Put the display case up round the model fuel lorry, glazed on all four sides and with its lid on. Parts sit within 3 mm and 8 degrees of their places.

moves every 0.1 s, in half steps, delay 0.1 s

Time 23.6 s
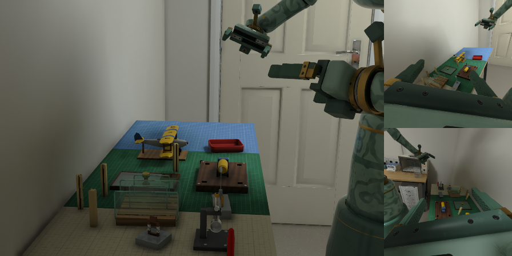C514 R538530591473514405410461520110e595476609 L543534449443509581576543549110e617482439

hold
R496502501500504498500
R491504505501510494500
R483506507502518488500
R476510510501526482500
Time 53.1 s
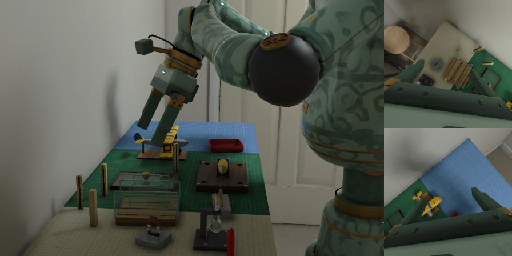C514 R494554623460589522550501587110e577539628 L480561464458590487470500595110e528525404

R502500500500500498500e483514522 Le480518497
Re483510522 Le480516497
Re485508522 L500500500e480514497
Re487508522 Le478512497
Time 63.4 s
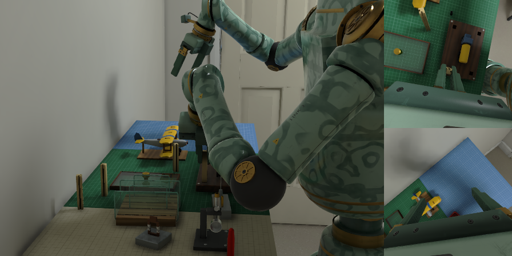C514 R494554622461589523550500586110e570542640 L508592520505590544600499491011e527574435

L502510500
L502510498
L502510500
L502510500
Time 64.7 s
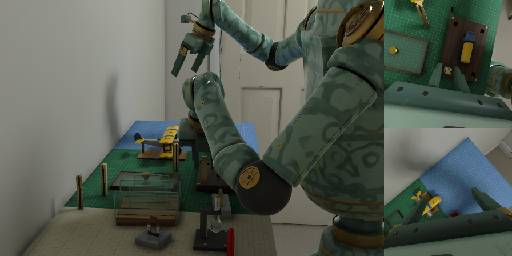C514 R494554623461589523550500586110e570542640 L508596520504590544600500491028e530576435

hold
hold
hold
L502478500
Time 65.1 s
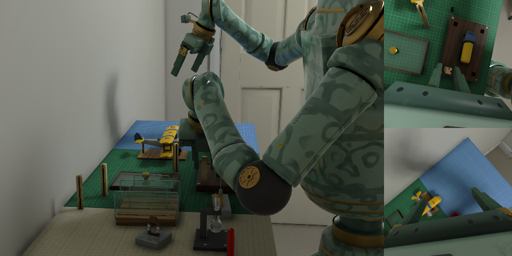C514 R494554623461589523550500586110e570542640 L508596520504590544600499491028e530576435

L500456500500498500507
L490438498500492500500e462466503
L478430495500484500500e458460503
L466448495500474500500e468468501
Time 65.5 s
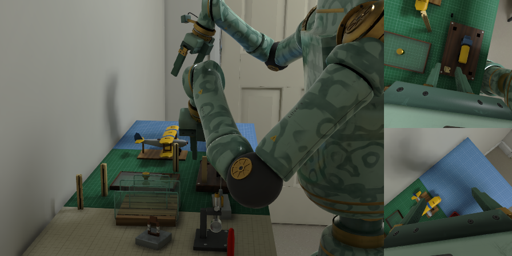C514 R494554623461589523550500586110e570542640 L508588520503590544600499494035e525571435

L456474493500468500500e482480499
L452492491500464500500e492492500
L450498490500462500500e496494500
L450500490500462500500e496496502
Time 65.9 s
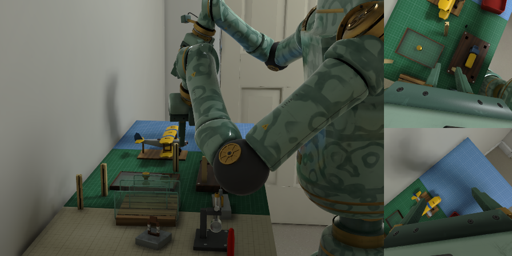C514 R494554623461589523550500586110e570542640 L499581519494590543599499516035e520566435

L452500491500464502500e496496504
L454500491498464502500e494494506
L454498491498464500500e494492508
L452498491500462500500
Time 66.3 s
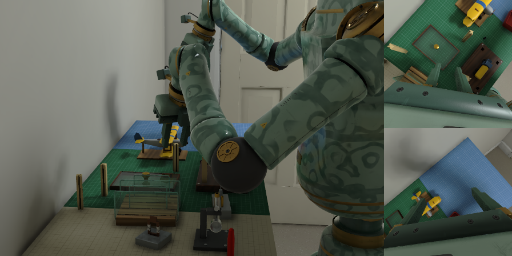C514 R494554623461589523550500586110e570542640 L488581517483590539591499542035e519565435

L452498491500462502500
L452500491500464502500
L454500491500464502500
L454498489500464502500
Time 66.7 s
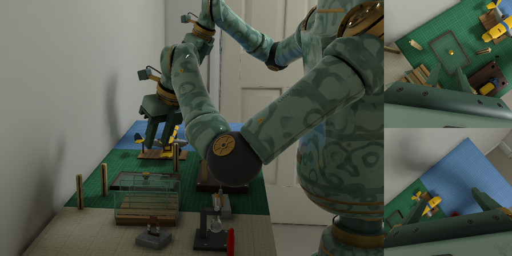C514 R494554623461589523550500586110e570542640 L478581515473590533576499565035e517564437

L454498489500464502500
L454498489500462500500
L454498489500462500500
L456498489500464502500e491494524
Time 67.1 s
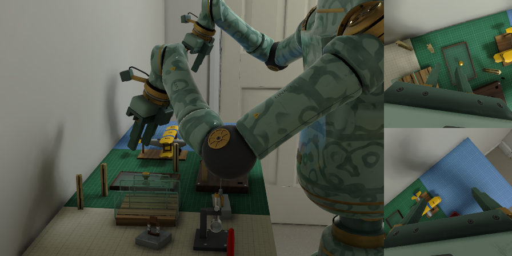C514 R494554622461589523550500586110e570542640 L468581513465590524555499583035e515561440

L456498489500464502500e491494526
L454498489498464502500e491488526
L454498489498462502500
L458500489500464500500
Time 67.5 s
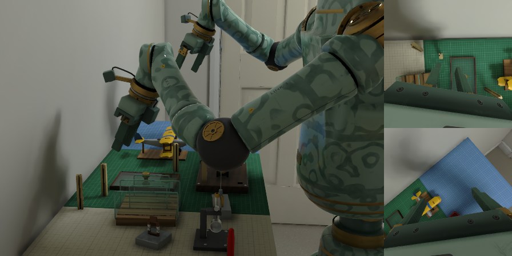C514 R494554623461589523550500586110e570542640 L458581511459590514531500595035e513559445

L462502489500468500500
L474516491500478502500
L488528496500490502500
L496522498
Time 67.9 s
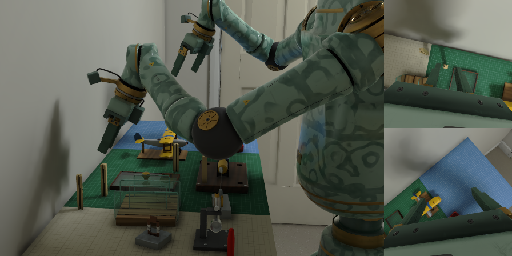C514 R494554623461589523550500586110e570542640 L450582509458591504509500600035e511557450

hold
L502500500
hold
hold
hold
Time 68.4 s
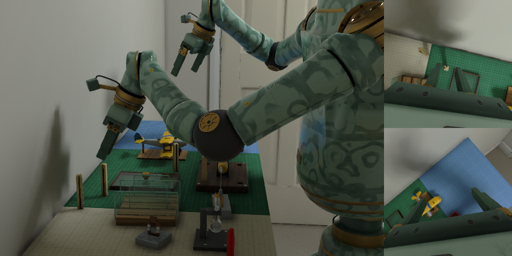C514 R494554623461589523550500586110e570542640 L450585508457590503508500600035e512557450

hold
L500516498500498500500
L498532498
L498540498
L498536498
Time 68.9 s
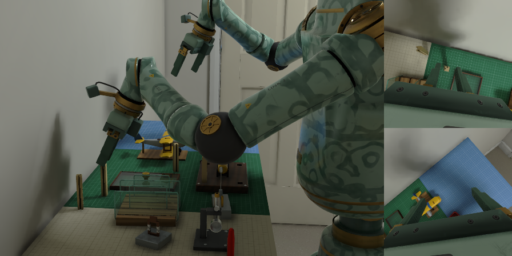C514 R494554623461589523550500586110e570542640 L449590508457590503507500600035e513558450

L500532498
L500528498
L502516500
hold
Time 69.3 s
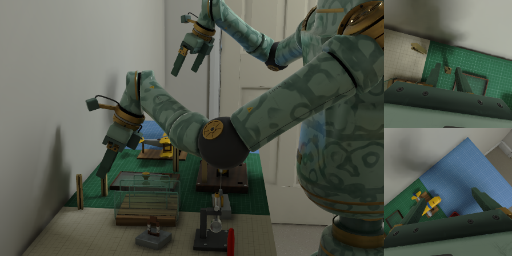C514 R494554623461589523550500586110e570542640 L449597508457590503507500600035e514561449

hold
L500498500500500500465
hold
hold
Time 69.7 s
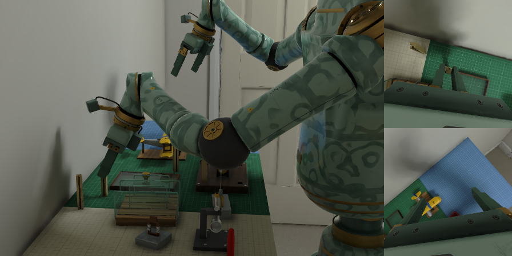C514 R494554623461589523550500586110e570542640 L449597508457590503507500600011e514561449

hold
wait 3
L502476500
L502450500
L500420500
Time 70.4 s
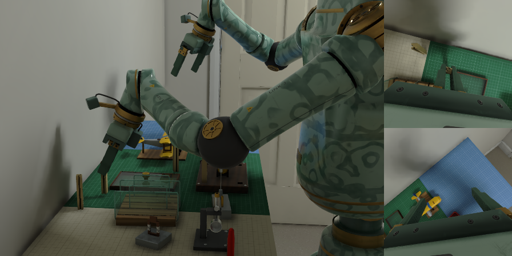C514 R494554623461589523550500586110e570542640 L449593508457590503507500600012e514560449

L504406500
L518404503500510498500
L538416505500522498500
L554444508500532500500
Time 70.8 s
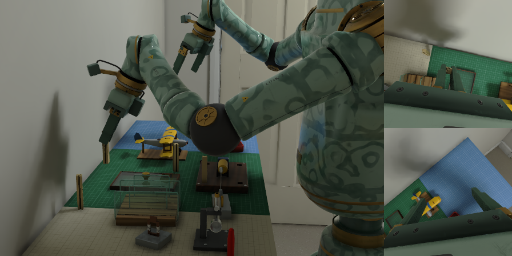C514 R494554623461589523550500586110e570542640 L453573509458591506515500599012e510554449

L562470510500536500500e507512480
L566490510500538498500
L568498510500540498500
L570502510500540498500
